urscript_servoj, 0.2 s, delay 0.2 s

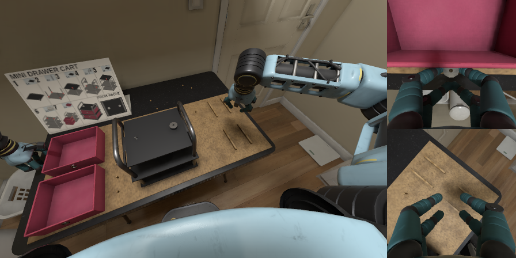R joints 102 61 -98 123 71 -94 -169, 471 -269 207, 32 -27 -91, -64 -77 0, 30, tips 18 -23 131, 19 23 131, -19 23 131, -19 -23 131. L joints 91 69 -121 56 108 -65 -7, 453 594 30, 0 0 -100, -98 -17 0, 21, tips 18 17 131, 19 -19 131, -19 -6 130, -19 5 130. Torso joints 634. Base. Camera 125 -13 583, 56 -11 -82, -19 -98 0
servoj([1.7736, 1.0673, -1.7062, 2.1401, 1.2437, -1.6353, -2.9577]) # right
rq_move(187) # right
set_thumb([0.018, -0.023, 0.131]) # right
set_index([0.019, 0.023, 0.131]) # right
set_middle([-0.019, 0.023, 0.131]) # right
set_ring([-0.019, -0.023, 0.131]) # right
servoj([1.5921, 1.2081, -2.1176, 0.9801, 1.8859, -1.1397, -0.1226]) # left
rq_move(208) # left
set_thumb([0.018, 0.017, 0.131]) # left
set_index([0.019, -0.019, 0.131]) # left
set_middle([-0.019, -0.006, 0.130]) # left
set_ring([-0.019, 0.005, 0.130]) # left
set_torso([0.634])
set_base([0.000, 0.000, 0.0000])

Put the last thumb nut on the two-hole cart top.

servoj([1.8114, 1.3228, -2.0459, 1.1382, 1.7335, -1.3758, -0.0760]) # left
rq_move(242) # left
set_thumb([0.019, 0.005, 0.127]) # left
set_index([0.019, 0.002, 0.122]) # left
set_middle([-0.019, 0.010, 0.122]) # left
set_ring([-0.019, -0.010, 0.122]) # left
set_base([0.000, 0.000, -0.0002])
